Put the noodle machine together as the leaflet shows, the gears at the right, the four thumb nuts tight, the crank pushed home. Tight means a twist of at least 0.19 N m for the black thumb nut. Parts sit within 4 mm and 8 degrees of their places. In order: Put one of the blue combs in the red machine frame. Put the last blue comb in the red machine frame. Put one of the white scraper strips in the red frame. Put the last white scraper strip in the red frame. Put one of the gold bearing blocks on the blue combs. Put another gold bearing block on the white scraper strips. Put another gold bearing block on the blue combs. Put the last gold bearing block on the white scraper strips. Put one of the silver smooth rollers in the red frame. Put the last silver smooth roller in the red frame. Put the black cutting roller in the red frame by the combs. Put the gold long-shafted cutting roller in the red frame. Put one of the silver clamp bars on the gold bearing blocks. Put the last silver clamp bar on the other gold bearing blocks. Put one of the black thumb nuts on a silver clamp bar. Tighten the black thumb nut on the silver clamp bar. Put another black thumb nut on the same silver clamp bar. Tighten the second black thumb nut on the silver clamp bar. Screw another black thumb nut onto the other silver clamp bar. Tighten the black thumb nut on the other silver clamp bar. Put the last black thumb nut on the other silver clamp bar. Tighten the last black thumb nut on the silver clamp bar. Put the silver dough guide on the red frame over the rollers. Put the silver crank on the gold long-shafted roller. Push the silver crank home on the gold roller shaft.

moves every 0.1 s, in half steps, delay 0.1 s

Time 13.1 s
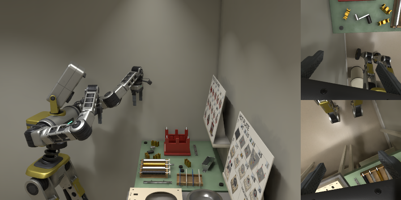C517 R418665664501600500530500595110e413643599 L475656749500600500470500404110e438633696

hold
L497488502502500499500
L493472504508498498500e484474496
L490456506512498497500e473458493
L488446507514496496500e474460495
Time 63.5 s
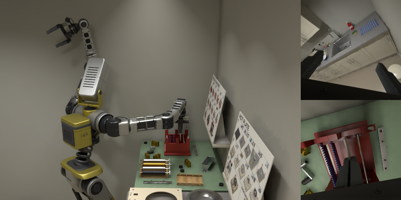C517 R547708742500600509600500495002e520659671 L345547733411542480521575563110e401596751

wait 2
R499502498500498500500
R499504498
R502508499
R502510499
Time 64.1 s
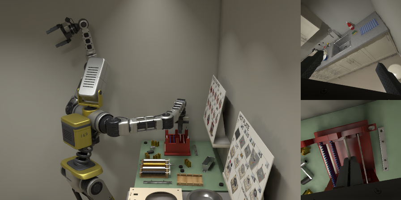C517 R547709742500600509600500496002e520660670 L345547733411542480521575563110e401596751

R499512498
R499510498
R501510497
R501510497
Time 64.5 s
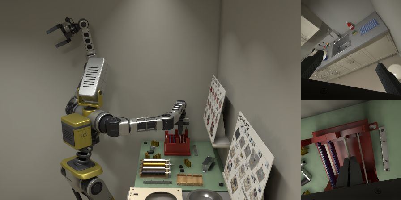C517 R547711742500600509600500496002e520661670 L345547733411542480521575563110e401596751

R499510498497500499500
R499510498493500500500
R500510500491500501500
R500510500491500501500
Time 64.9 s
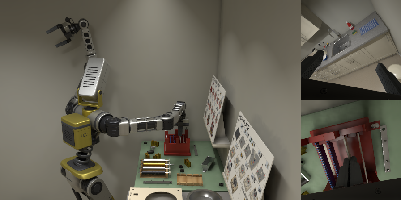C517 R547713741500600506600500496002e520661671 L345547733411542480521575563110e401596751

R500510500493500500500
R500510500493500500500
R501510502
R501512502
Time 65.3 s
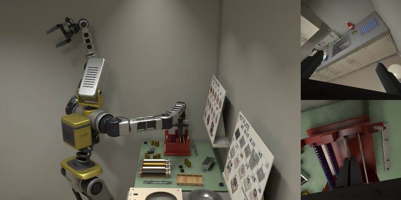C517 R547715741500600500600500496002e519662674 L345547733411542480521575563110e401596751

R500510500
R500510500
R500510500
R500510500
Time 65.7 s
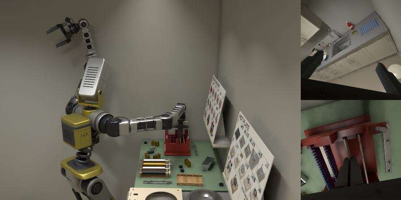C517 R547718741500600500600500496002e519663675 L345547733411542480521575563110e401596751

R500510500
R500510500
R500508500
R500506500
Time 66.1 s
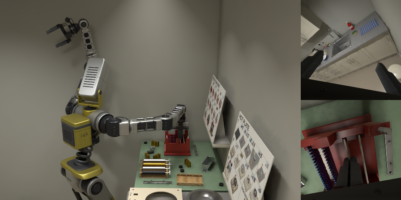C517 R547720741500600500600500496002e519664675 L345547733411542480521575563110e401596751

hold
hold
R500500500500500500514
R500500500500500500513
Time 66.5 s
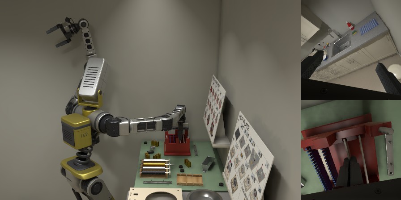C517 R547721741500600500600500496004e519664675 L345547733411542480521575563110e401596751

hold
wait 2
R499494503
R498486501
R493476497
